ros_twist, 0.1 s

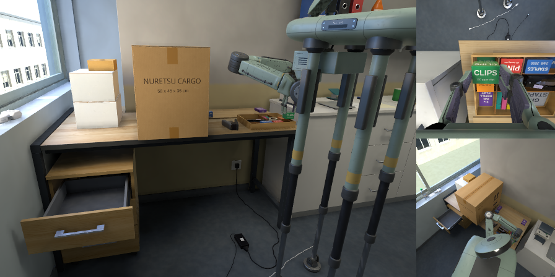R 472 -211 852, 0 0 -100, 30 95 0, 54. Base. Camera -552 1018 1194, 79 -51 -33, -53 -85 2

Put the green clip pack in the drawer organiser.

twist: {linear: {x: -0.005, y: 0.002, z: -0.008}, angular: {x: 0.00, y: -0.04, z: -0.01}}
gripper: {position: 0.050}
cmd_vel: {linear: {x: 0.000, y: 0.000}, angular: {z: 0.00}}
